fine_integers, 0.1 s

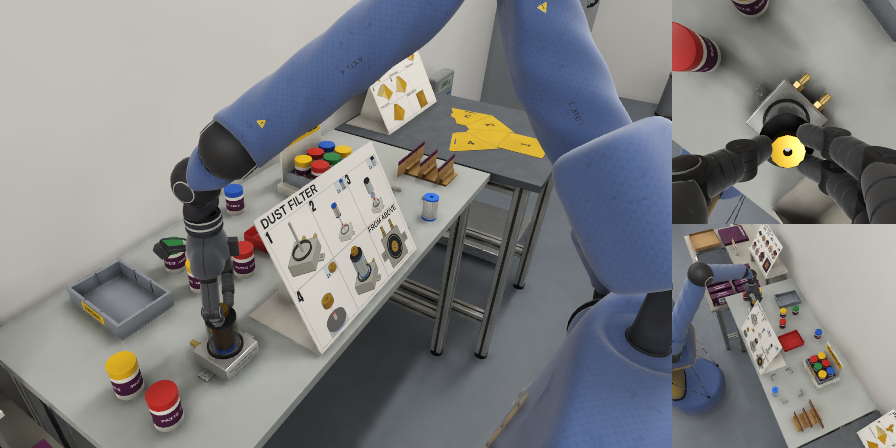R 651 150 135, 0 0 -100, 76 -65 0, 20, tips 0 -21 176, 15 21 177, -15 22 178. Base. Camera 46 486 774, 56 -60 -56, -73 -69 1
65097,14963,13506,-28539,-13123,31,2038,0,-2126,17612,1517,2081,17733,-1517,2243,17759,0,0,0

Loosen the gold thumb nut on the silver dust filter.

64971,14811,13711,-24933,-19094,34,665,0,-1926,17511,1517,1881,17633,-1517,2043,17659,-17,-2,2
